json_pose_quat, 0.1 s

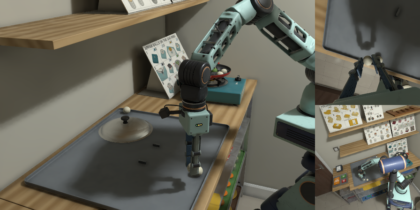R 116 550 77, 0 0 -100, 90 -43 0, 32. Base. Camera -445 1084 595, 74 -55 -39, -60 -80 -2
{"arm": {"position": [0.116, 0.550, 0.077], "rotation": [0.002, -0.844, -0.536, 0.000], "gripper": 0.032}, "base": [0.000, 0.000, 0.000]}

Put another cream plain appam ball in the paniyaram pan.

{"arm": {"position": [0.132, 0.529, 0.086]}}
